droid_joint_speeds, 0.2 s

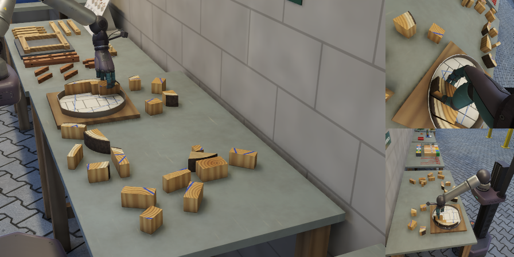R joints -51 60 -44 87 23 57 104, 541 142 85, 4 28 -96, -13 -95 -28, 31, tips 15 24 124, 24 70 125, 6 71 125, -10 43 55, -22 42 51. Torso joints 769. Base. Camera -169 -1870 892, 44 79 -44, 88 -48 1

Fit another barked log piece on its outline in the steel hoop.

[0.02, 0.03, 0.02, 0.00, 0.01, -0.03, -0.01, 0.66, -0.007, -0.076, 0.016, 0.008, 0.046, 0.008, 0.000, 0.041, 0.010, 0.000, 0.000, 0.000, 0.000, 0.000, 0.000, 0.000, 0.000, 0.000, 0.00]
